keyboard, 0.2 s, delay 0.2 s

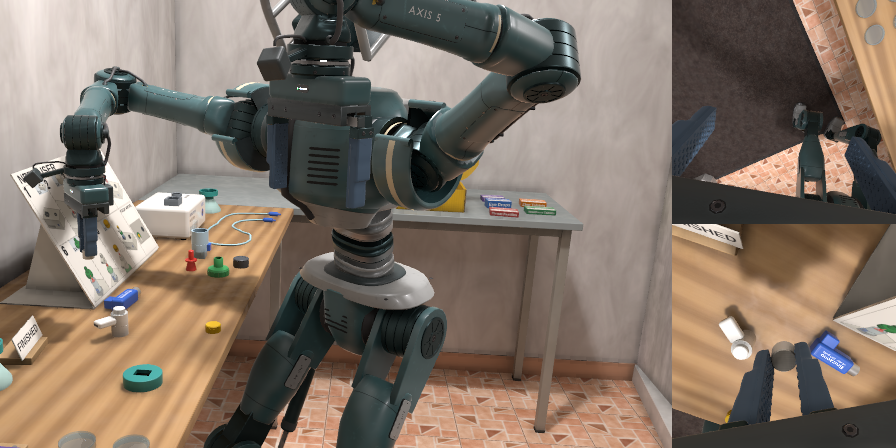R -436 370 1182, 0 100 0, -60 0 80, 20. L -17 148 733, 0 100 0, -73 0 69, 110. Base. Camera 522, 1 25 97, 100 -4 0

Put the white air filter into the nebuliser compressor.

R> x2 B -12 -17 -4.2
